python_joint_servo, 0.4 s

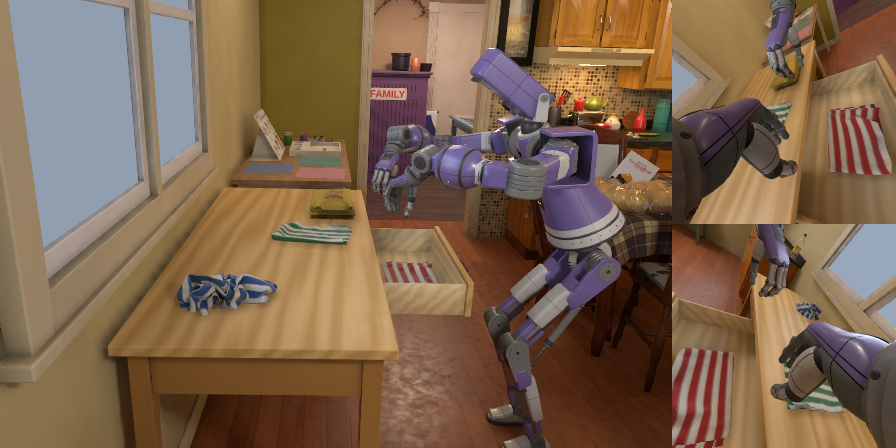R joints 98 45 -60 98 86 -65 -13, 559 -96 968, 5 8 -100, 50 86 9, 36, tips 15 21 124, 21 72 125, 4 73 125, -13 73 122. L joints 115 58 -84 103 101 -52 -19, 536 148 968, 4 -7 -100, -50 86 -8, 37, tips 15 -21 124, 21 -73 126, 4 -72 126, -13 -73 122. Torso joints 390. Base. Camera 785 1836 1450, -2 -95 -30, -100 2 2
right.servo_j([1.716, 0.784, -1.050, 1.716, 1.499, -1.132, -0.229])
right.gripper.move(0.036)
right.move_thumb(0.015, 0.021, 0.124)
right.move_index(0.021, 0.072, 0.125)
right.move_middle(0.004, 0.073, 0.125)
right.move_ring(-0.013, 0.073, 0.122)
left.servo_j([2.013, 1.012, -1.471, 1.798, 1.757, -0.916, -0.326])
left.gripper.move(0.037)
left.move_thumb(0.015, -0.021, 0.124)
left.move_index(0.021, -0.073, 0.126)
left.move_middle(0.004, -0.072, 0.126)
left.move_ring(-0.013, -0.073, 0.122)
torso.move(0.390)
base.move(0.000, 0.000, 0.000)

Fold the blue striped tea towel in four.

right.servo_j([1.717, 0.894, -0.988, 1.716, 1.528, -1.145, -0.201])
right.gripper.move(0.037)
right.move_index(0.021, 0.073, 0.125)
left.servo_j([2.052, 0.979, -1.453, 1.716, 1.710, -0.930, -0.207])
left.move_index(0.021, -0.073, 0.125)
